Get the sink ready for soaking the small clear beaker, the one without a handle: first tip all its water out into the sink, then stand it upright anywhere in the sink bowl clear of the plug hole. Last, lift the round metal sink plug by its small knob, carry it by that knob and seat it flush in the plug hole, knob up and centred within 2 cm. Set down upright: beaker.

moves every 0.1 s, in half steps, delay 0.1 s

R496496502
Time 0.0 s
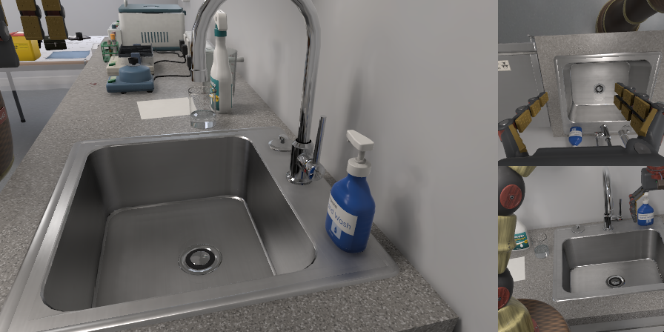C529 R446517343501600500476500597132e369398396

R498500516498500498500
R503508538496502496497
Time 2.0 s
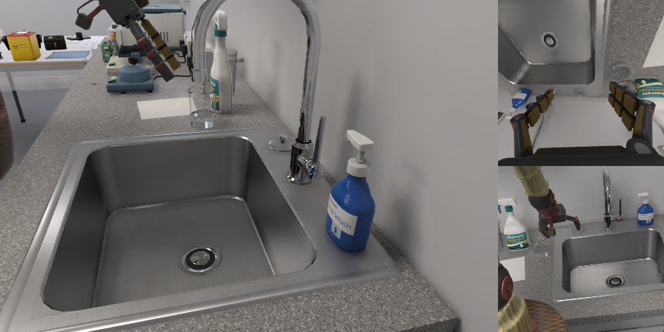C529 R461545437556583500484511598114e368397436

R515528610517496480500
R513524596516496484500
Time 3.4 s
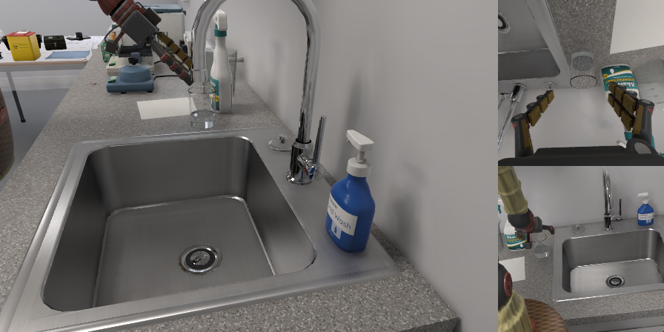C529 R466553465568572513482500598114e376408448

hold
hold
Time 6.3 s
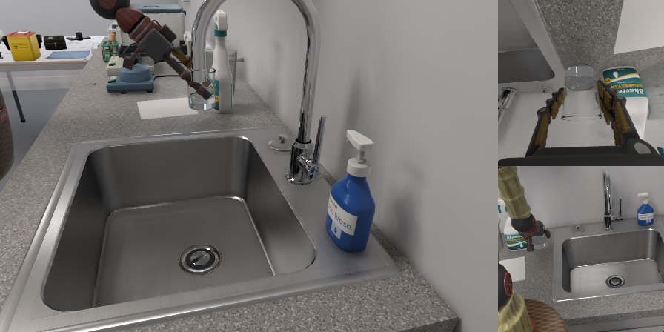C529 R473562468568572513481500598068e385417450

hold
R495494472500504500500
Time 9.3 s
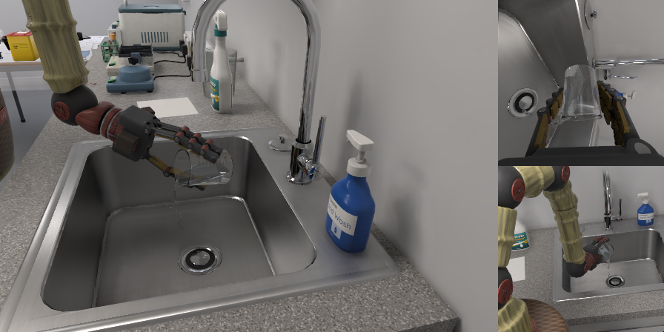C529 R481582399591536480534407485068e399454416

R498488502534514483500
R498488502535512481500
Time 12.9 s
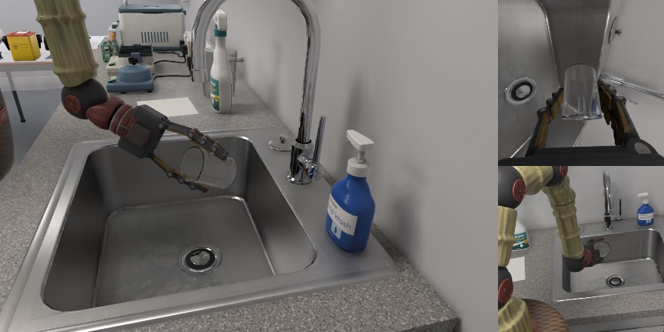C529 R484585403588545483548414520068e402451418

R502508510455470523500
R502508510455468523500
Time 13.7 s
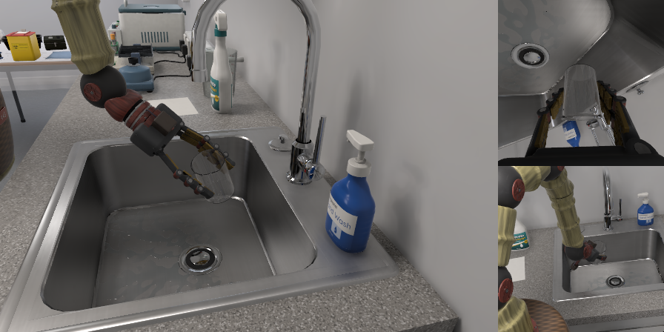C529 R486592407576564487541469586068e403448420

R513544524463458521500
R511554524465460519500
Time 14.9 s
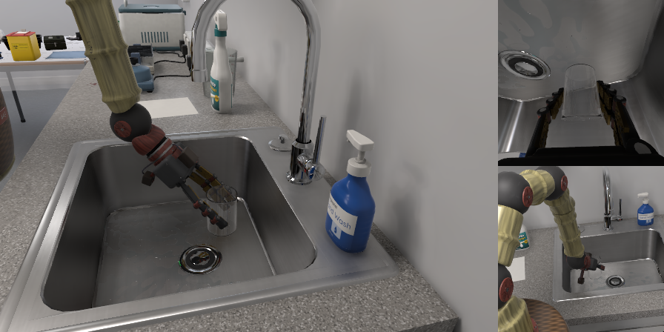C529 R490617412569572491514499599068e410467423

hold
R496498502498500500514
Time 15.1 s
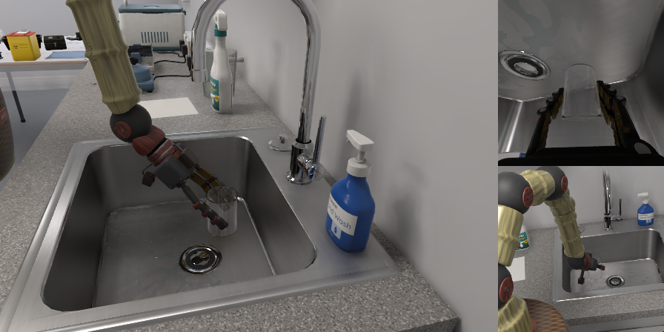C529 R490617412569572491514500599068e411468423

hold
R498498502500500500500
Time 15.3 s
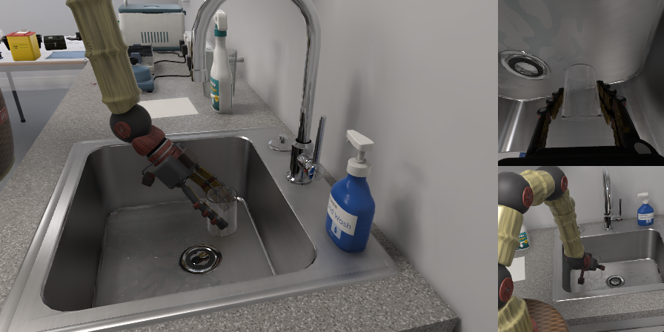C529 R490617412569572490514500599068e411468423

hold
hold
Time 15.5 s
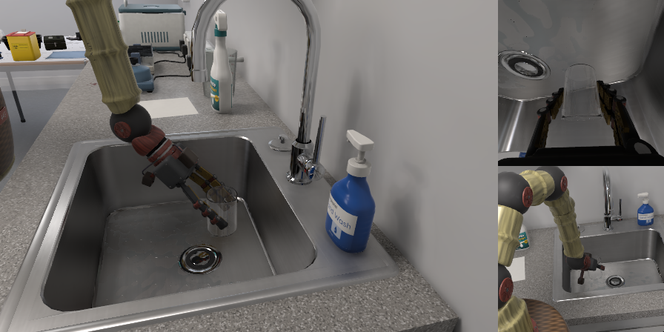C529 R490617412569572490514500599068e411468423

hold
hold
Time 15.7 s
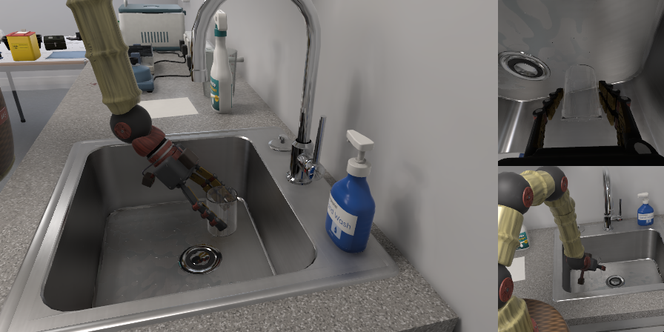C529 R490618412569572491514500599077e411468423

hold
R498490500500500500516
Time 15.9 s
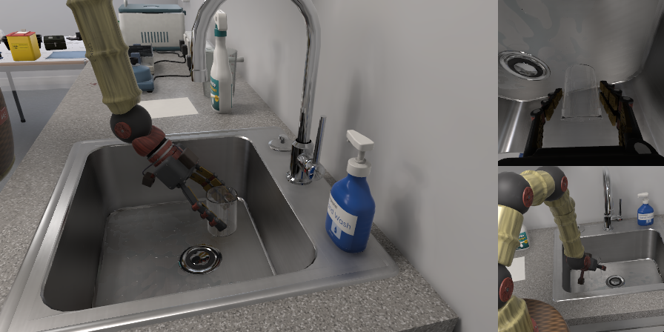C529 R490618412569572491514500599082e411468423

R496472500500500506500
R498448500502500510500
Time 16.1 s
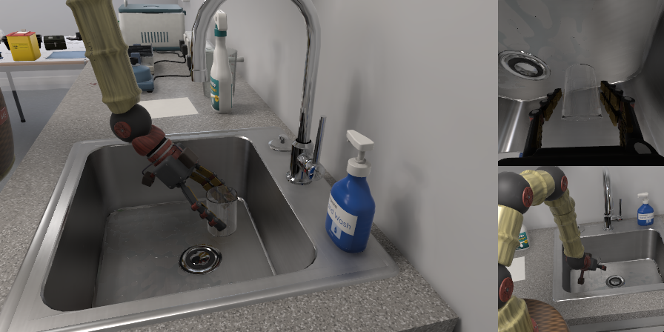C529 R490617412568572491514500599088e411468423

R500418502502500516500
R498400502503500522493
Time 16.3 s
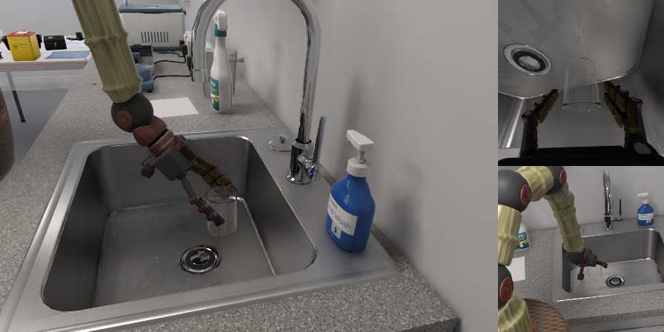C529 R490611412565575491514500599098e410463423

R504386506503498526500
R508382508503498528478
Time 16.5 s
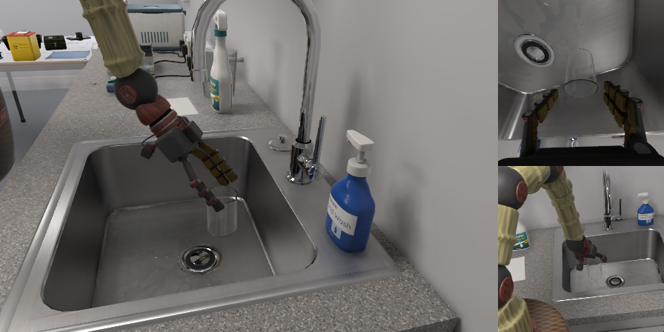C529 R489601412559580492513500599098e408452423

R518380516503498526500
R529384525501496524465
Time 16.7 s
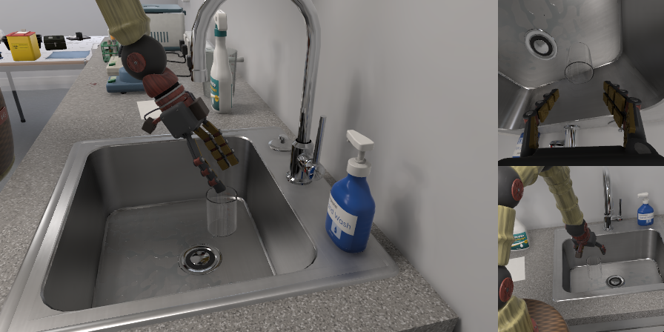C529 R491590413552585494512500599093e405441424

R543394537501494524500
R557408545501492524471
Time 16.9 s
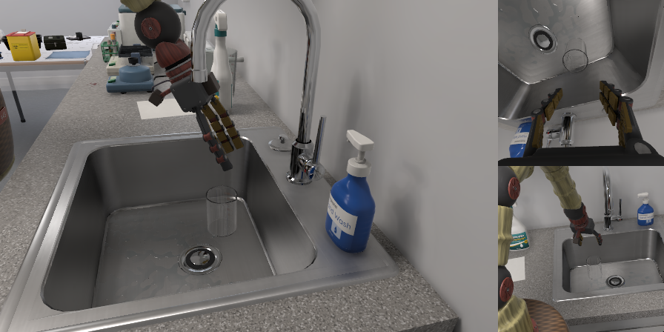C529 R494579416545589495511500599077e403433426

R571428558501490522500
R578448566501490520484
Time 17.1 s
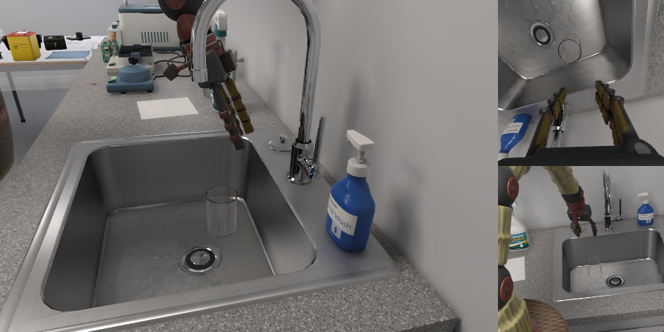C529 R500570421537593497508500600059e403429428

R576464564502490516500
R567474556502492512500
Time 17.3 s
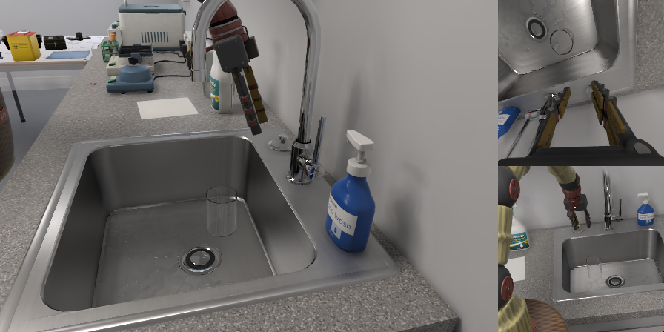C529 R509566428531595498504500600048e406431431

R547482541500494508500
R531486529500496504500
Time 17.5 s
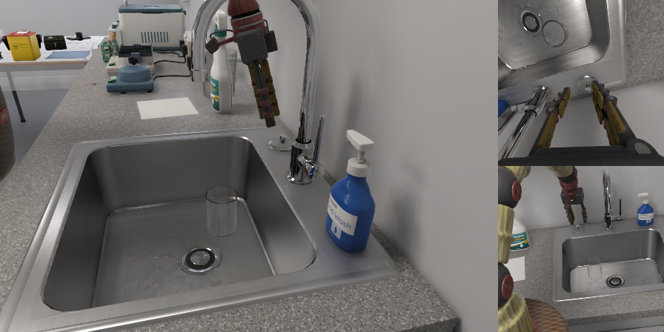C529 R515564433527596499501500600048e410435434

R514492514
R504494506502500498497
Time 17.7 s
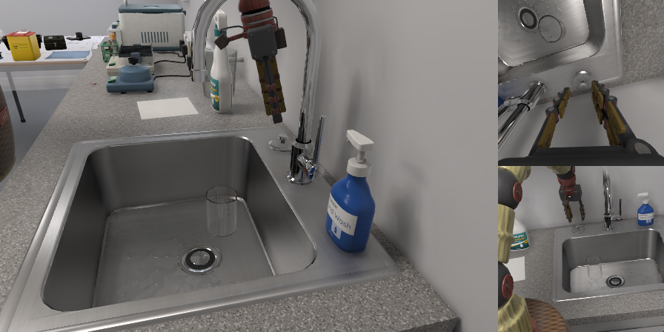C529 R518563435525597499500501600048e412438436

hold
R498494500500500500500
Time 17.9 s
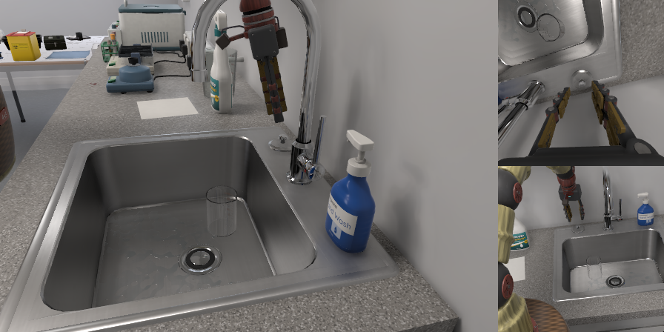C529 R519563436526597500500500600048e412438436

hold
R498498502
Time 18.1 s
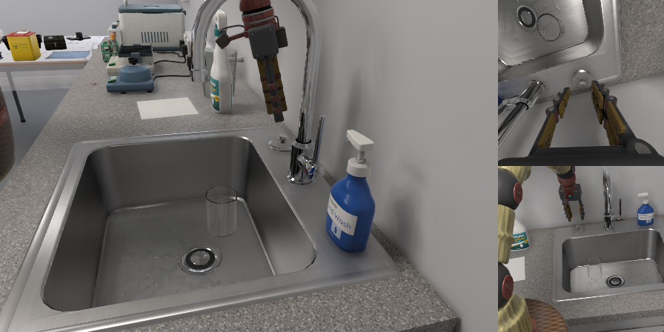C529 R519563436526597500500500600047e412438436

hold
hold
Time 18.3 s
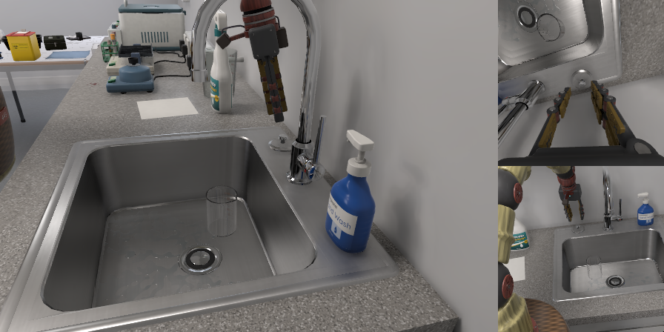C529 R519563436525597500500500600045e412439436

hold
R502518502
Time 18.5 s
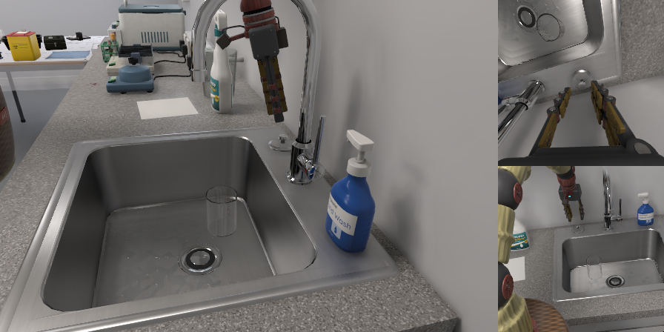C529 R519563436525597500500500600045e412439436

R508540502
R510558504
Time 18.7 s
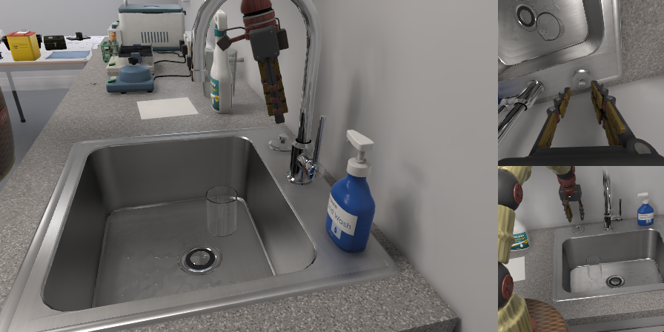C529 R519566436526597500500500600045e412439436

R512552504500500498490
R506540502
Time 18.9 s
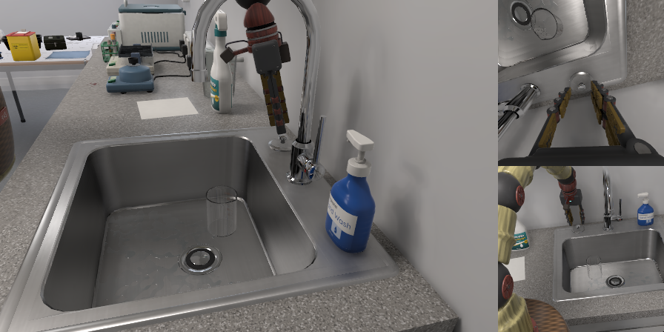C529 R521572436525597500500500600045e415445436

R502526502
R500510500
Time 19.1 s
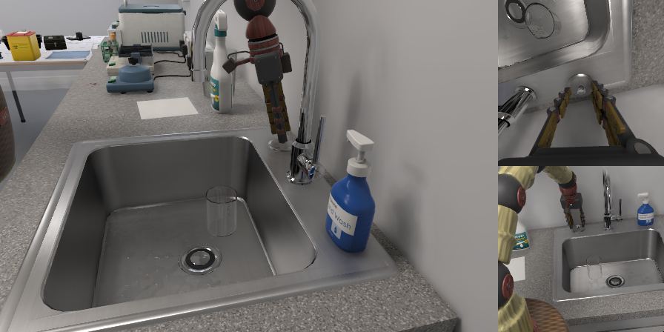C529 R522576436526597500500500600044e416449436

hold
hold
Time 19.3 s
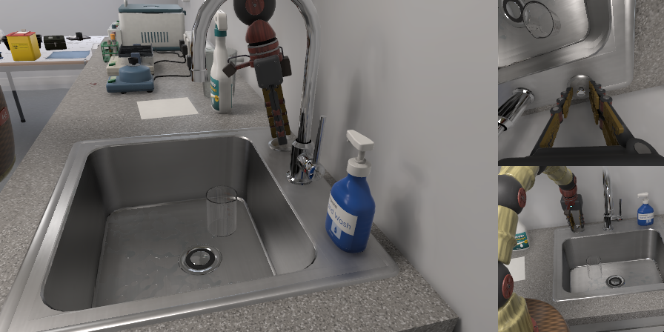C529 R522578436526597500500500600034e417450436

R498496502500498500473
R498496502
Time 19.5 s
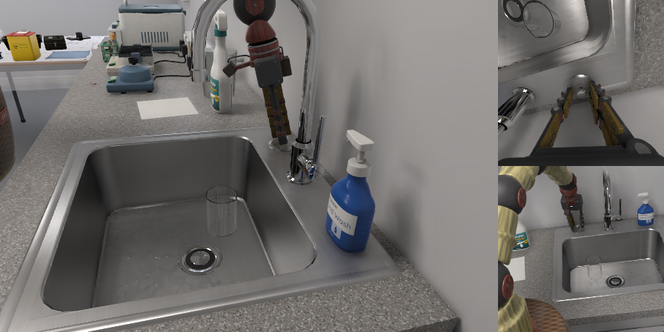C529 R522578436526597500500500600034e417451436

R498496502500500500500
hold
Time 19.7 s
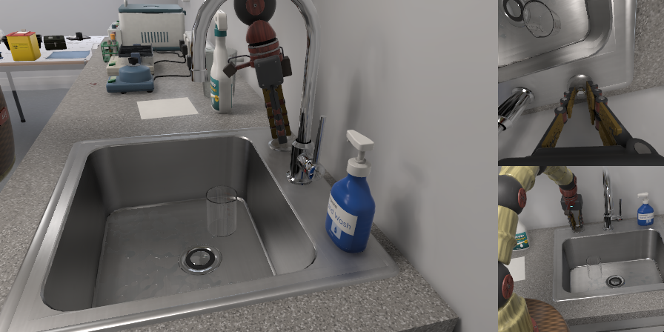C529 R522578436526597500499500600021e417451436

hold
hold
